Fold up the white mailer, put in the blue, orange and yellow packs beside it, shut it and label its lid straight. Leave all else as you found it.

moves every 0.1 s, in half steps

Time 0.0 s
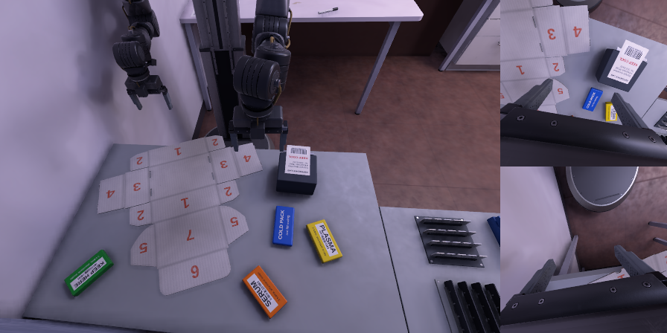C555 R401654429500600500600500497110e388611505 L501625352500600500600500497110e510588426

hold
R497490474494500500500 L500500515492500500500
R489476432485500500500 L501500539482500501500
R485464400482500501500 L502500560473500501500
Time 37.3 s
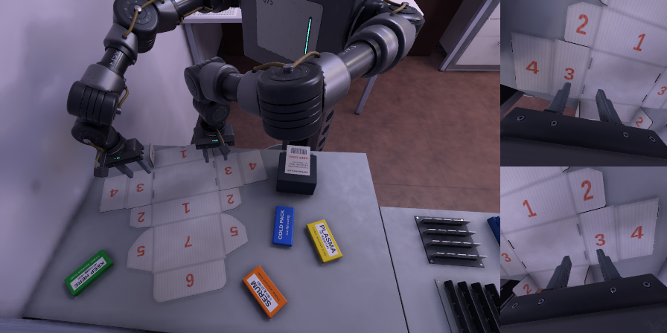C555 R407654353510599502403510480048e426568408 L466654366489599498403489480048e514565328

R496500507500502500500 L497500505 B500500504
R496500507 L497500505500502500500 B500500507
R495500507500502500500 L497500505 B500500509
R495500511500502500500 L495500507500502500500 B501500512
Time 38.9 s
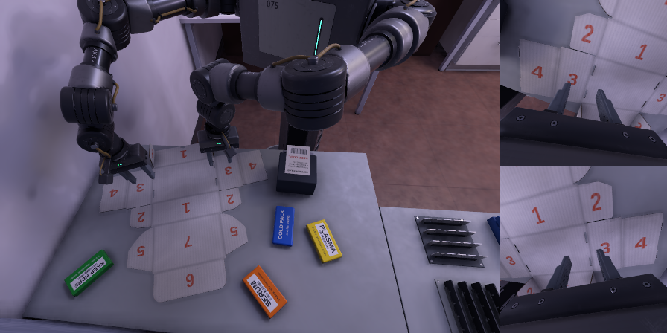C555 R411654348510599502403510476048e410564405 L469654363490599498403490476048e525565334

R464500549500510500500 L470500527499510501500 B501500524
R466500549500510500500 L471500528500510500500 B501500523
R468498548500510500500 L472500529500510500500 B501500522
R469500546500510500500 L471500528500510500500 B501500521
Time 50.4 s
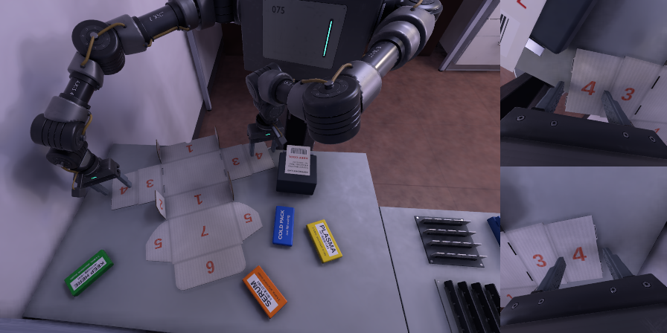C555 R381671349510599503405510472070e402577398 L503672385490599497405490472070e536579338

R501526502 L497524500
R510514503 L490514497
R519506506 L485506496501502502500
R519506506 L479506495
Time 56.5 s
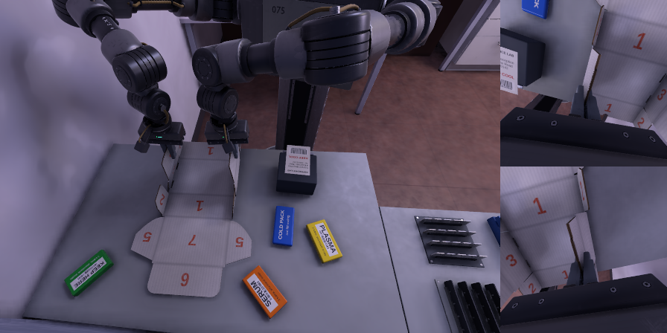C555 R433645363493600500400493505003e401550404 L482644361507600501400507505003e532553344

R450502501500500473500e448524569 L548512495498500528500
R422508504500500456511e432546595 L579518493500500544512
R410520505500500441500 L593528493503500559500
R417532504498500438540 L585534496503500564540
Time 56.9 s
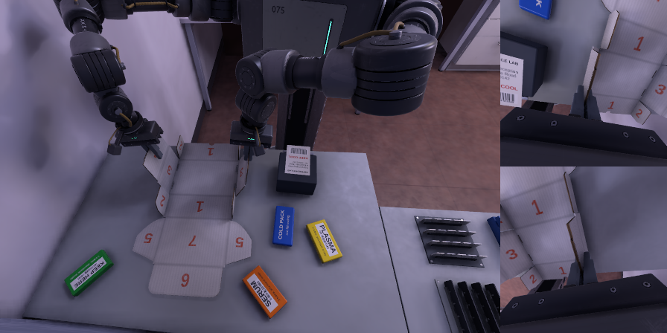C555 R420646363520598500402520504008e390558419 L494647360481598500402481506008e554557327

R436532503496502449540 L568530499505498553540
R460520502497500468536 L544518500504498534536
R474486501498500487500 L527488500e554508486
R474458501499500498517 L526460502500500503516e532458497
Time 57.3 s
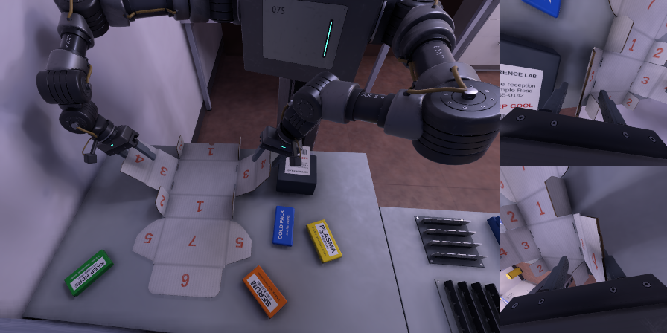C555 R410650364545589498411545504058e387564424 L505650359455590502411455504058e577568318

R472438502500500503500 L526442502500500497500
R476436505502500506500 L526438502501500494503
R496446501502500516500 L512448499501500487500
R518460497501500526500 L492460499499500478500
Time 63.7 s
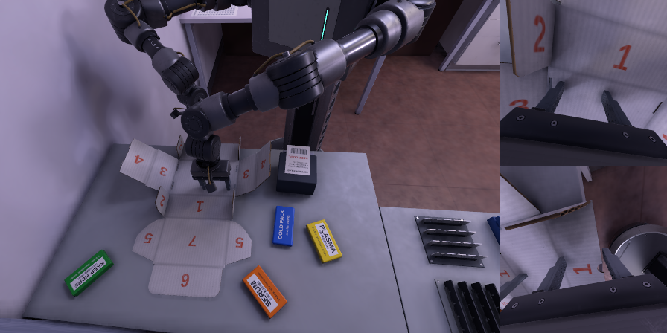C555 R448674391499598480505520598068e406579439 L464674350500600499400500505070e520578359

R500486489
R498476490
R498470487503502500500
R498462482506502500500
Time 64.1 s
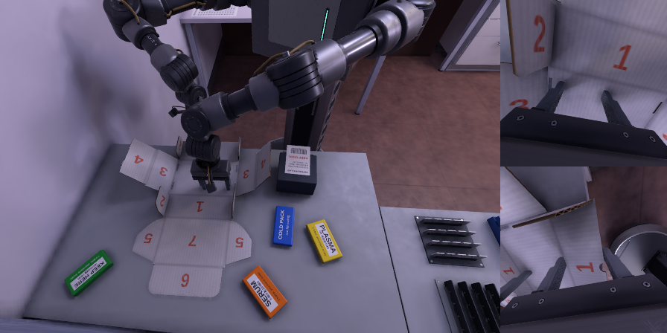C555 R448670390499598481505519598069e407576438 L464674350500600499400500505070e520578359

R498460476508500500500e515456478
R499458469510500498500e517458475 Le501518501
R497462462513500498500
R498474455513500498500 L501520501503502500500
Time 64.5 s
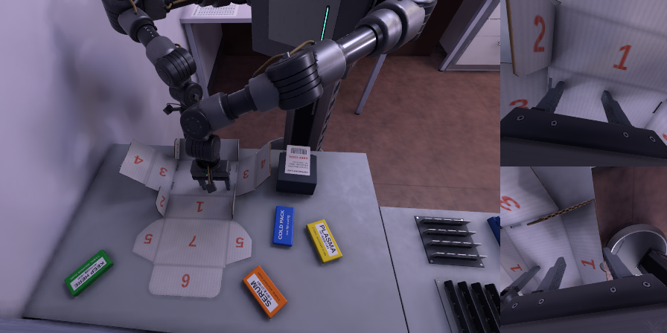C555 R448663387499599489505511599070e410569433 L464674350500600499400500504070e520579359

R496480448513500498486
R497494456513500498500
R497502470511500500460
R498520487507500501463
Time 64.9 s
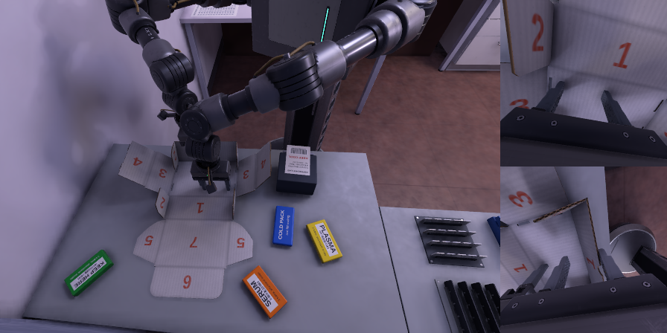C555 R448660380500600499505501600047e416567426 L465674350500600500400500505070e520579359

R500532497503502500463
R499530501
R497520497
hold
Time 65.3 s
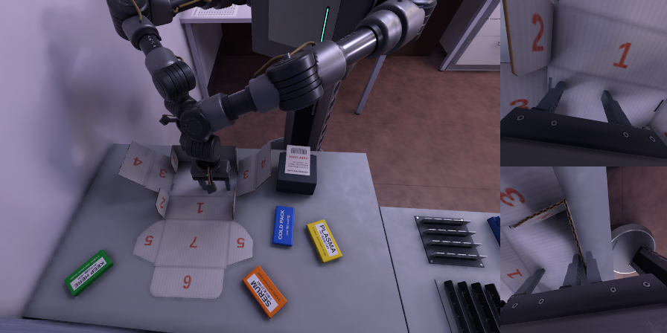C555 R448665380500600500506500600011e417570425 L465674350500600500400500505070e520579359

R498506496
hold
R498502496500500500489
hold
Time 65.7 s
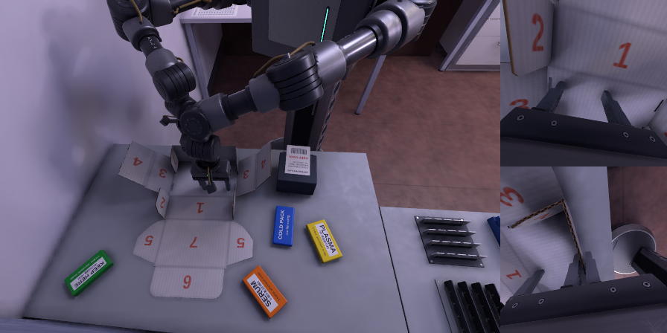C555 R448665379500600499505501600005e417570425 L465674350500600500400500505070e520579359

hold
hold
R496506502
R496516502
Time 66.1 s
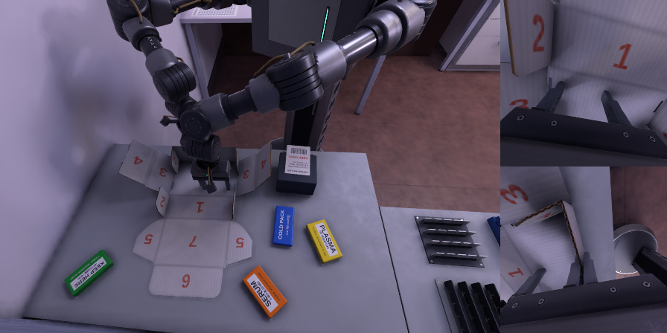C555 R448665379500600499505501600003e417570425 L465674350500600500400500505070e520579359

R496520502 L504498496500500500492
R496522502 L508460488
L512422478501500501482
L514402470
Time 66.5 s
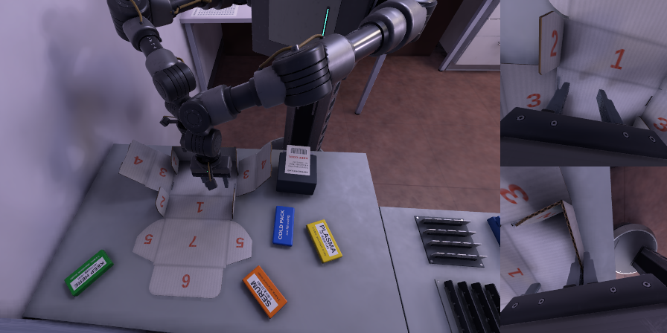C555 R448665379500600499505501600003e417570425 L467664348499600500400499505052e523573356

L527418456503502500497
L538448438506502497500
L552474420510500498500
L557490411510498498500
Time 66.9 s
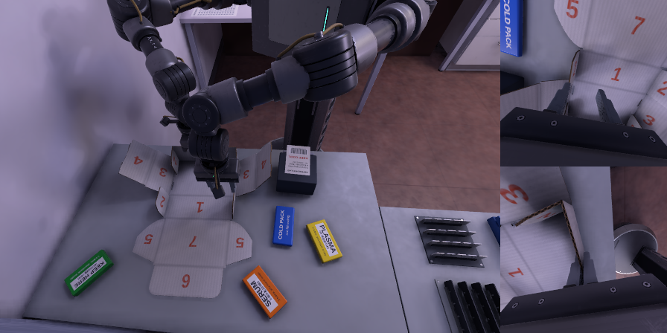C555 R448665379500600499505501600003e417571425 L476653335500600504400500505049e531564348

L549512426508500500497
L529536451
L509554476503500500467
L493558490
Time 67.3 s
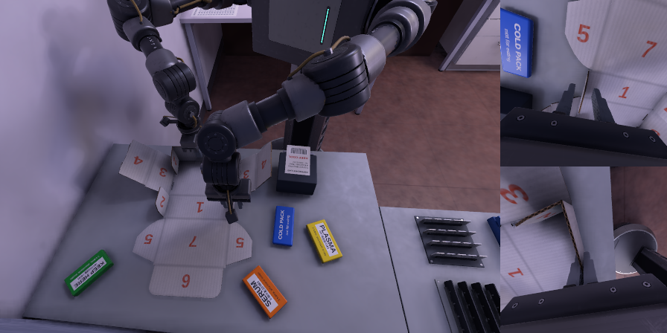C555 R448665379500600499505501600003e417570425 L481660327500600507400499505025e536568343

L490546496
L491524498
hold
hold
hold
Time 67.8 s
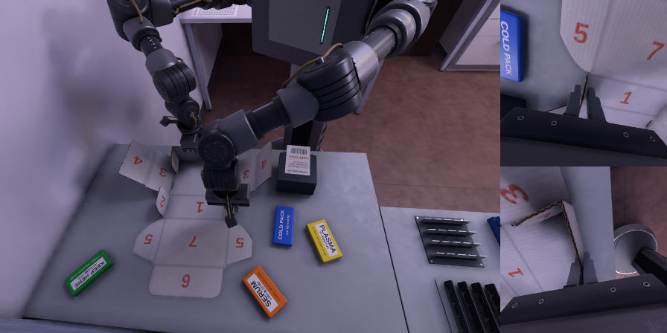C555 R448665379500600499505501600003e417570425 L480664326500600507400499505013e534572345

hold
hold
L494504497
hold
hold
L497504497
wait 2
L499502499500500500496
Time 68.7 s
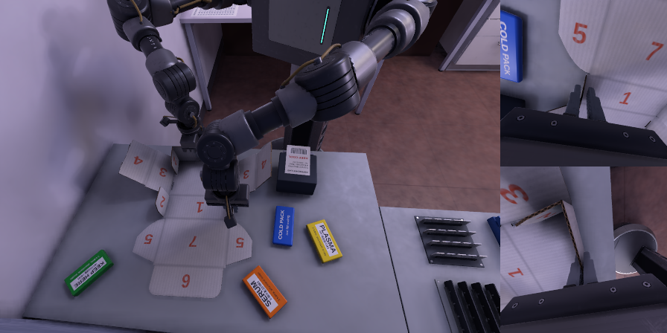C555 R448665379500600499505501600003e417570425 L480665326500600507400499505013e533573345

hold
L497502497501500499496
L497504497501500499497
hold
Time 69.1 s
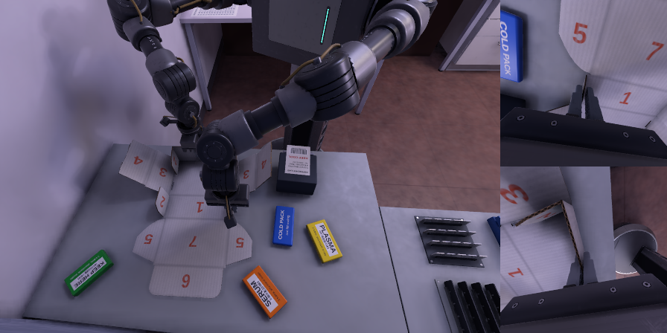C555 R448665379500600499505501600003e417570425 L480665326500600507400500505008e533573345

hold
L497502497
L500502497499500499497
L500498500
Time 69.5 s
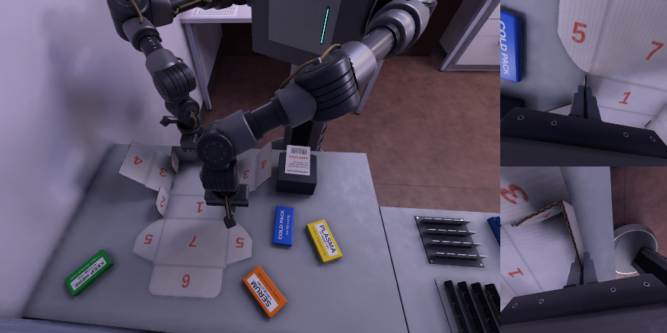C555 R448665379500600499505501600003e417570425 L479665326500600507400499505003e533573345

L500492506497500497500
L502484515493500499504
L501478525487500499500
L500474535483502501500
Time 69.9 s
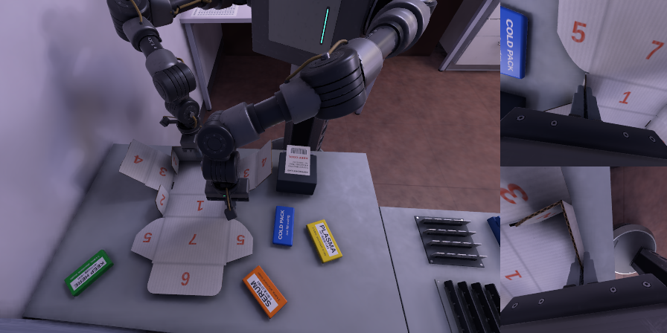C555 R448665379500600500504500600003e417570425 L480662328499600500400499505003e535569343

L499476545479502499500e503460503
L501478555475502501500
L500486562472502501500
L498494567472504501500
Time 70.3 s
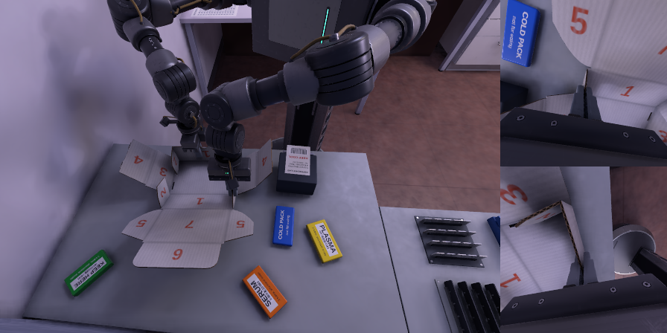C555 R448665379500600500504500600003e417571425 L481657337498598480400499504003e535562344

L497504568473504500500
L498514567476502500500
L498522564479502499500
L498534552484502499500
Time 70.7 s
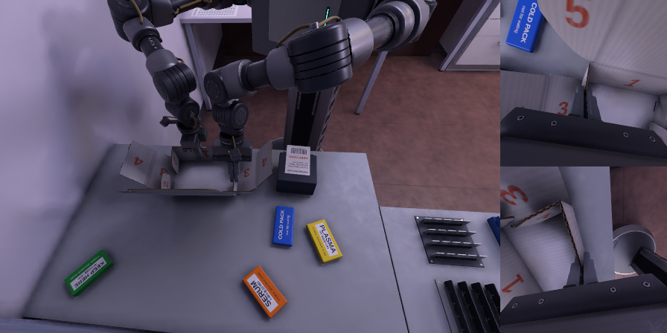C555 R448665379500600500504500600003e417571425 L481658349498592462400499504003e527562352

L497548535490502499500
L498558514493502499500
L497564492493500499500
L496562480494500500500
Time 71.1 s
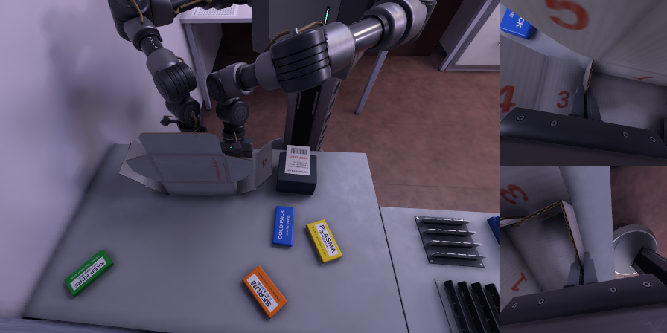C555 R448666380500600498504502600003e417571425 L481666354498589454400500506003e521568358

L499548483
L501538490
hold
hold
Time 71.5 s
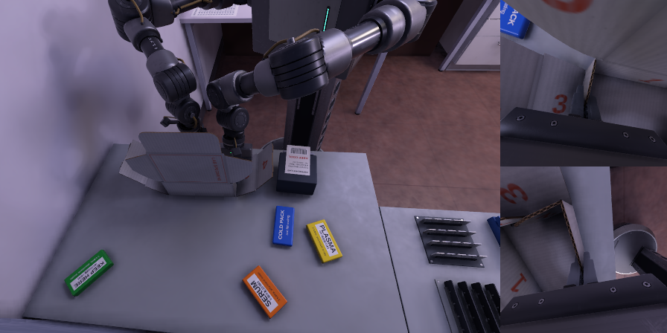C555 R448666379500600499505501600003e417571424 L481669353497588453400500506003e521571358

hold
R496508502501500501525
R496494502
R497462500
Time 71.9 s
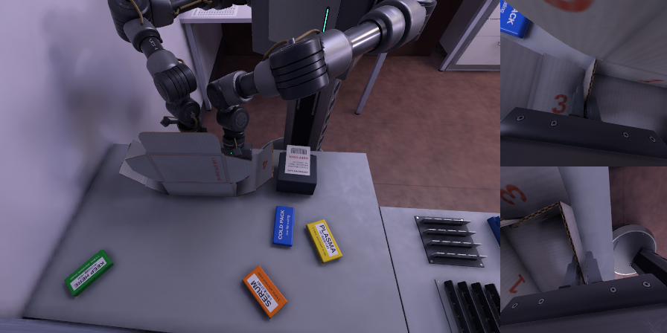C555 R448666380500600500505500600020e417571424 L481669352497589454400500506003e521571358

R496426496e499440510
R488412495500492500500e499422516
R478416491496480502500e499416521
R457428485492458503500e491424533
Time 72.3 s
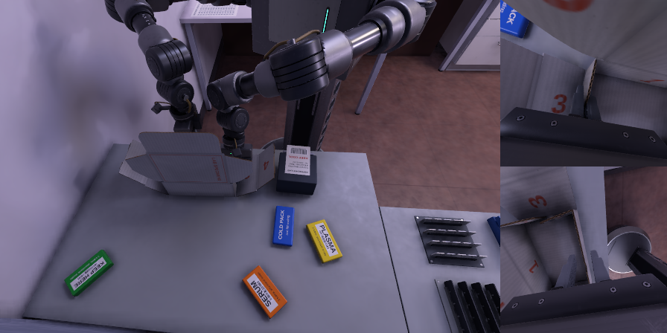C555 R446650379499600498499502600028e417557428 L481669352497589454400500506003e521571358

R437442480486436506500
R427452476485424508500
R423456475485422508500
R414466475486426509500
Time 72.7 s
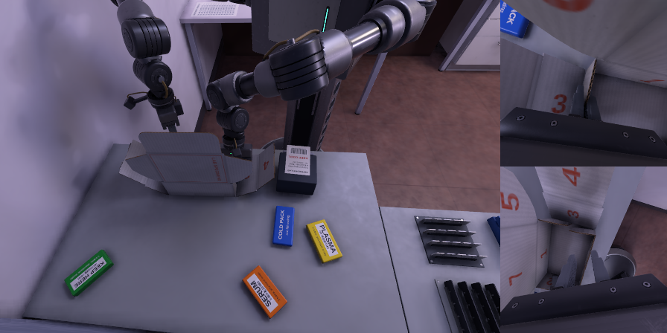C555 R433638376498599487452510587028e412548437 L481669352497589454400500506003e521571357

R403476476489430509500
R393490475493434510500e488490525
R389500473498438511500
R387506472498440514500e497510500
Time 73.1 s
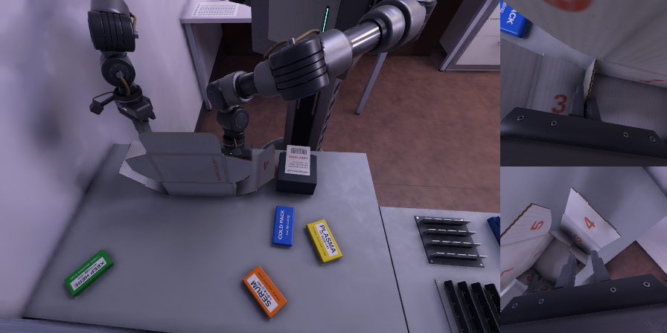C555 R412635371499598481418510556028e410546442 L481669352497589454400500506003e521571357

R387506475496442513500e494526495
R386510476496440513500e495536487
R389516476496442513500e500542476
R413540480499454510500e503554470
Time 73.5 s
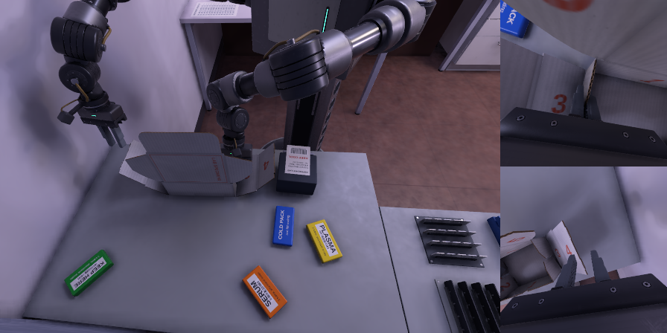C555 R390636367499598478402503519028e409552440 L481669352497589454400500506003e521571357

R438568484499472507500e502566472
R467590491499486504500e498574482
R488590495500494500512 Le492514509
R534558493500496489500
